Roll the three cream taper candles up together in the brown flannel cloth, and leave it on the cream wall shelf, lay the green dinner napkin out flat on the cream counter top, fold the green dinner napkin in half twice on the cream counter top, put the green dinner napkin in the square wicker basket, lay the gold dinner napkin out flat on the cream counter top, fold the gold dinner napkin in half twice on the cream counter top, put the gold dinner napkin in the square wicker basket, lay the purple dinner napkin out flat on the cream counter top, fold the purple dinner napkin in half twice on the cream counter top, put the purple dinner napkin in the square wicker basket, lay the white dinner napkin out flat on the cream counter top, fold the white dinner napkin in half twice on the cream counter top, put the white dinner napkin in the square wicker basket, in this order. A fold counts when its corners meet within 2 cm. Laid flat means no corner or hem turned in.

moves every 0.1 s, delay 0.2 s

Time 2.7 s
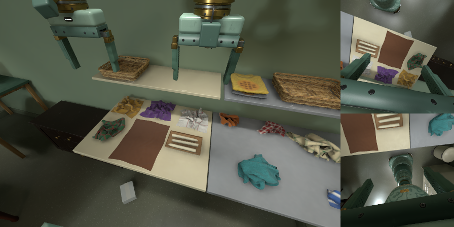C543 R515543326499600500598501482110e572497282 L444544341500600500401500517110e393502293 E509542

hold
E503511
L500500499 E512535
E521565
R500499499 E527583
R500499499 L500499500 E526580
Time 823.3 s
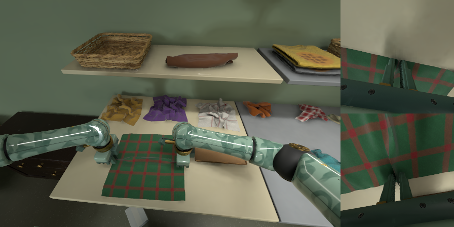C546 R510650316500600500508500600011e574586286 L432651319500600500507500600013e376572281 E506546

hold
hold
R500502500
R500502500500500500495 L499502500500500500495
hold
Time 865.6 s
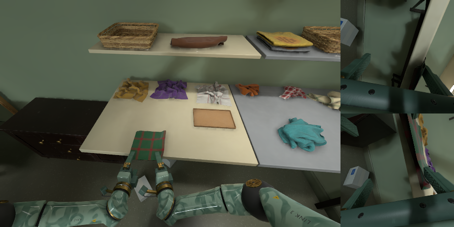C546 R481663323474532591503406534110e555606271 L451663323509533594503406533110e390603260 E506546

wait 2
R500501498
R500501497 L499503498
R500502496
R500502496 L499502497
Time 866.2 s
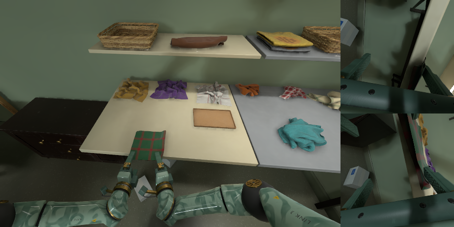C546 R481663323474532591503406534110e555606270 L451663323509533594503406533110e390603260 E506546

R500501496
R501499497 L500501497
R501497498 L500498498
R500494499e501497504 L500495499
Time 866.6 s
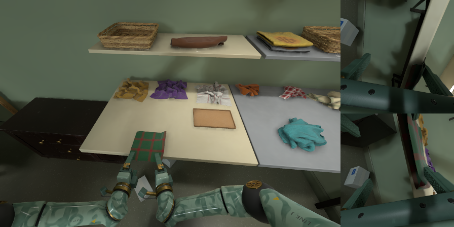C546 R481663322474532591503406534110e555606270 L451663323509533594503406533110e389602260 E506546

R500492500500500500490 L500493500500500500489
R500493501 L500493501500500500500
R500494502500500500487 L500493502500500500489
R500494504 L500493504
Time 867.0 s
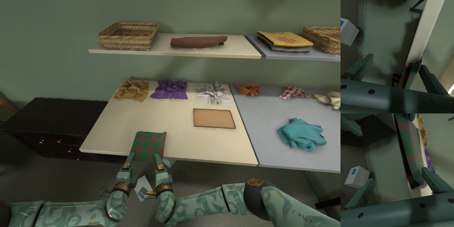C546 R481660321474532591503406534100e557605271 L451661322509534594503406534099e388602259 E506546

R501493505500500500489 L500493505500500500489
R501493505 L500493506
R501494506500500500490 L501494506500500500490
R500494506 L501494506
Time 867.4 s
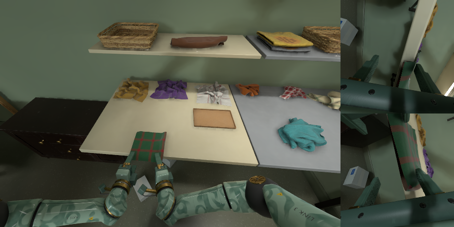C546 R481658323474533591503406535077e558604272 L451658324509534594503406534077e387601260 E506546

R500494505500500500489 L501493505500500500489
R500494503 L500493504
R501494502501500500490 L500494502500500500490
R501494501 L500494500
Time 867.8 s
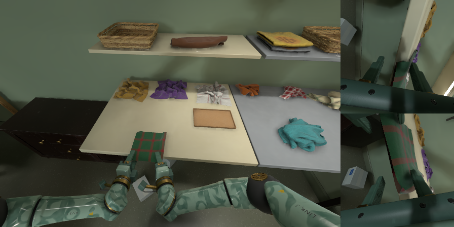C546 R482655325474533591503406535056e559603274 L452655327509534593503406534056e387600261 E506546

R500494499500500500490 L500494499500500500490
R499494498 L499494497
R500494498500500500490 L499494496500500500490e497497502
R500494497 L500495496
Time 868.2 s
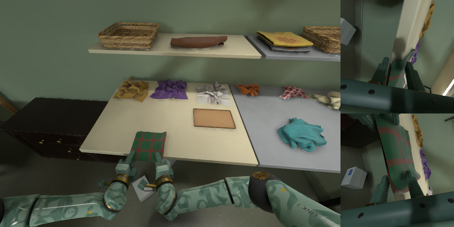C546 R482653325474532591503406534036e560602274 L452653327509534593503406534036e386599262 E506546

R500495497500501500490 L500495497500500500490
R500495498500501500491 L500495496500500500491
R500495498500500500494 L500495496501500500494
R500496498e501497503 L500496497
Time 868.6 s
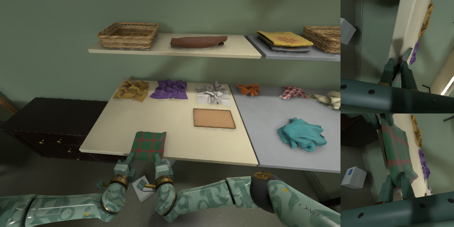C546 R481650324475533591503406534016e560602274 L451651325509535593503406535017e384597262 E506546

R500497499501500500497 L500497498500500500495
R500498499 L500498498
R500499498500500500504
L500499499
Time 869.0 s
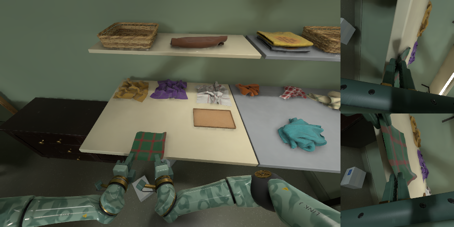C546 R481649324475532591503406534005e561602275 L451649324509534593503406534010e384597261 E506546

hold
hold
R500500500500500500495 L500500500500500500495
hold
R500500499 L500500499
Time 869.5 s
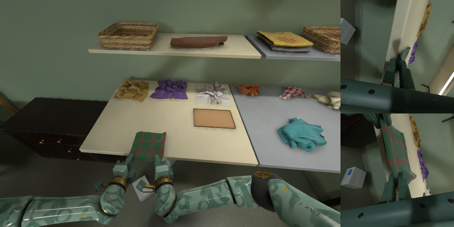C546 R481649324475532591503406534007e561602275 L451649324509534593503406534010e384597261 E506546

hold
hold
hold
hold
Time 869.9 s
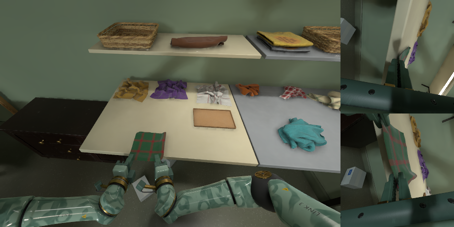C546 R481649323475532591503406534005e561602275 L451649324509534593503406534003e384597261 E506546

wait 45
R500497500499500500500 L500497500499500500500
R500494500 L500494500
R500490500498500500500 L500490501498500500500
R500487500497500501500 L500487502498500500500
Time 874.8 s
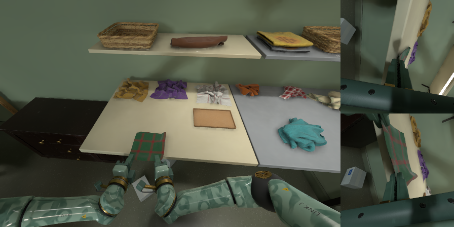C546 R481648323475533591503406535003e561602275 L451649324509535593503406535003e383597261 E506546

R501485501 L500485503498500500500
R501485502498500500500 L501485503497500501500
R500485503497500500500 L501485504496500501500
R500485504495500500500e504491508 L500485505496500500500
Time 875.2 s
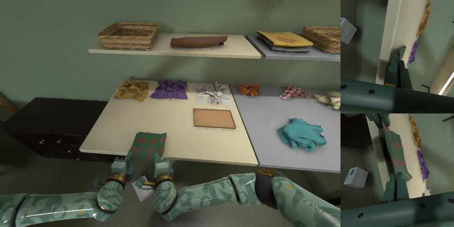C546 R481643324474535590504407538003e563600276 L451644324509538592503407537003e381595262 E506546

R501484506495500500500e505489510 L500485507495500500500
R501484509495500501500 L501484509495500500500
R501484511494500501500 L501483511494500501500
R501482512494500500500 L501482512494500501500
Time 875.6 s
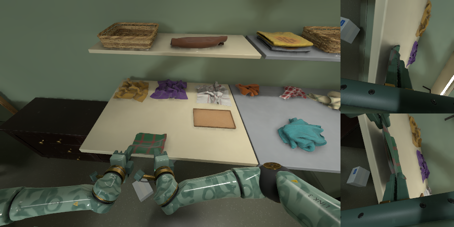C546 R482637326474541588504410543003e565597279 L452638327509544589504410544003e380592264 E506546

R501482512494500500500 L501481512494500500500
R502481512494500501500 L501481511494500500500e499489514
R502481512494500501500 L501481511495500501500
R502481511494500500500e503484511 L501480511495500501500
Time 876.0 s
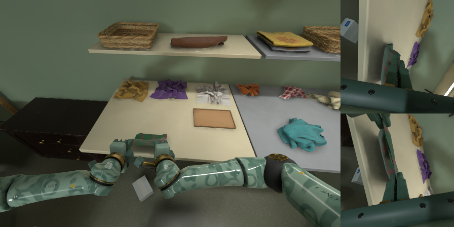C546 R482629331474548584505414551003e567592283 L452630332508552585505414551003e379588268 E506546

R501480510495500500500e502484511 L502479510495500500500
R501479510496500500500 L501479509495500500500
R502479510496500500500 L501479510496500500500
R502478510496500500500 L502477510496500501500
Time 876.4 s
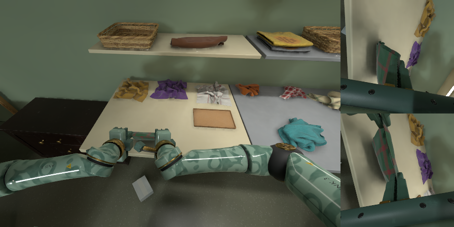C546 R483621336473555579506419558003e569586287 L453622336508558581506419558003e379584274 E506546

R502477510496500500500 L502477509496500501500
R501477508495500500500 L501476508496500500500
R501475507496500500500 L501475507496500500500
R501473505497500500500e501482508 L501473505497500500500
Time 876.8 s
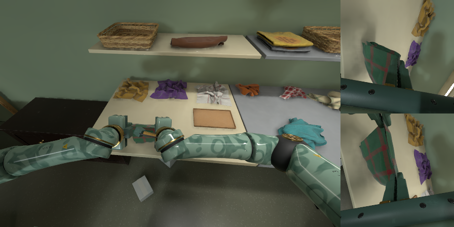C546 R483612340473559576506422563003e570580291 L453612341508563577507423563003e380581279 E506546

R502471504e501481508 L501470504
R502468503501500500500e500483507 L501468503
R501466502e499484507 L501466502502499500500
R501463502501500500500e499482507 L501464502
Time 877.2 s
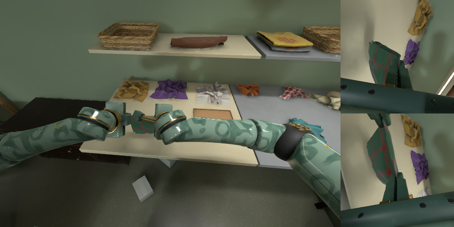C546 R484600343473563573506425566003e570573294 L454601343508567574506425566003e381576284 E506546

R501461502501500500500e498480507 L501461502502500500500
R502460502502501500500e498478507 L501459502
R502459502 L501459501501500501500
R501459502502500499500 L501459501501500500500
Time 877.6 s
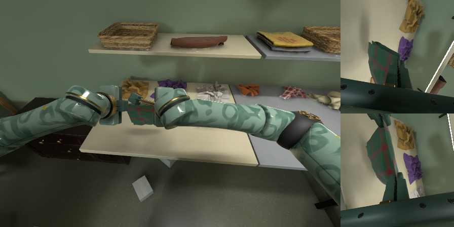C546 R484584344472561574506424565003e570565297 L454585344508565576506424564003e383570289 E506546

R501459501 L501459501502500500500
R501460501501500500500 L501459501
R502461501501500500500 L501460501501500500500
R502461501502500500500 L502461501502500500500
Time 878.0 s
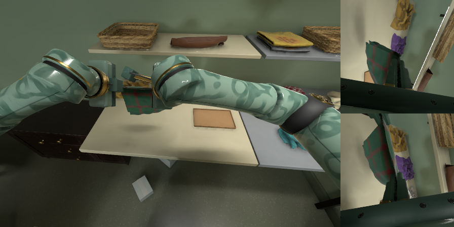C546 R485567344473560576506423563003e568555300 L455567345508563577506422563003e385561295 E506546

R501460501504500500500 L501461500503500500500
R501460500505500500500 L501459500504500500500
R502458500505501500500 L501457500505500499500
R502455501505501499500 L502455500506500499500
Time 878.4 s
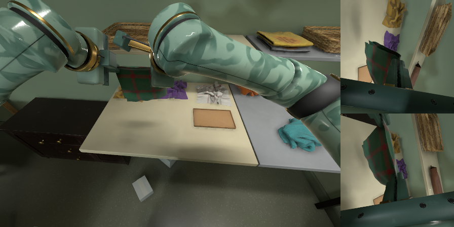C546 R485549345473557578506420560003e567544301 L455550345508561579506421561003e387549299 E506546

R501455501506500499500 L501455500507500500500e508478505
R501456501507500499500 L501456500507500500500
R502458501507500500500 L501458501507500499500
R502460500507500500500 L501460501507500499500
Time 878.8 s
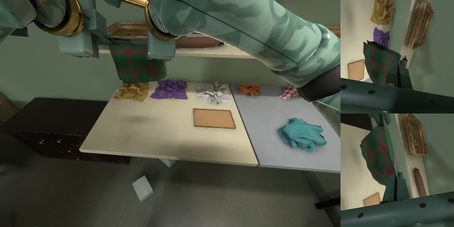C546 R486531345474551582505416554003e566532301 L456531346508554584506416554003e390538301 E506546

R501466500506500500500 L501465500506500500500
R501471500506500500500 L501471499505500500500
R501479500505500500500 L501479500505500499500e506494502
R501486500504500499500 L500487500505500499500e504500502
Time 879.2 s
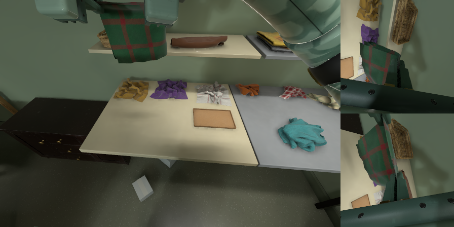C546 R486514346474543586505411546003e564524299 L456514346509546588505411546003e393530302 E506546

R500493500 L500494500e502500501
R500498500501500500500 Le501502501
hold
hold
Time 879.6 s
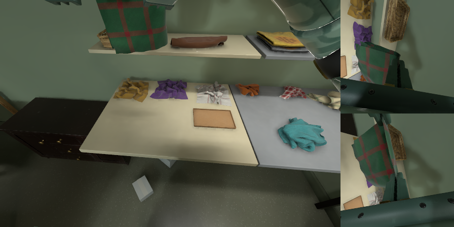C546 R487507346474539589504409541003e564521298 L457508347509541591504409541003e394528303 E506546

R500499499
R500499499
hold
hold
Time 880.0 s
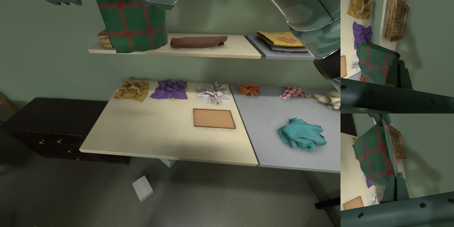C546 R487507346474538589504409541003e564521298 L457508347509541591504409541003e394529303 E506546

hold
hold
hold
hold
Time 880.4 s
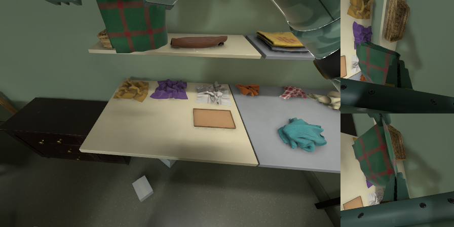C546 R487507346474538589504409541003e564521298 L457508347509541591504409541003e394528303 E506546

B502500500
B505500500
B509500500
B512500500
B515500500
L500499500 B518500500
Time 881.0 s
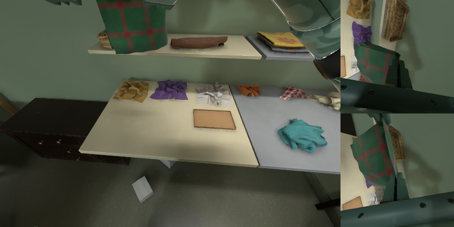C546 R487507346474538589504409540003e564521299 L457508347509541591504409540003e394529303 E506546

B520500500
B521500500
B524500500
B525500500
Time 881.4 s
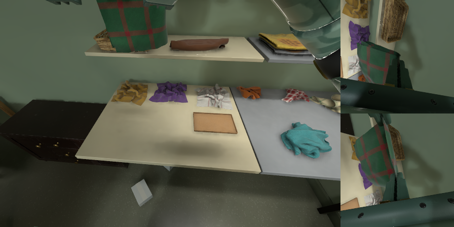C546 R487507346474538589504409541003e564521298 L457508347509541591504409541003e395528303 E506546

B526500500
B527500500
B528500500
B527500500
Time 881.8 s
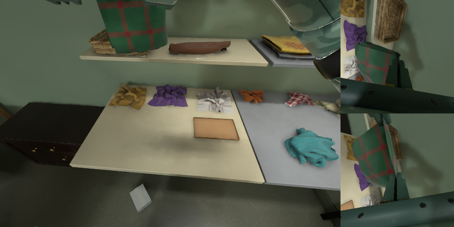C546 R487507346474538589504409541003e564521298 L457508347509541591504409541003e395528303 E506546

B527500500
B526500500
B525500500
B523500500
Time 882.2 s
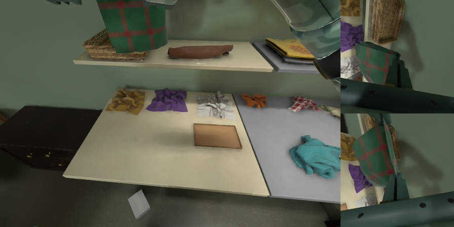C546 R487507346474538589504409541003e564521298 L457508347509541591504409541003e395528303 E506546

B521500500
B519500500
B516500500
B513500500
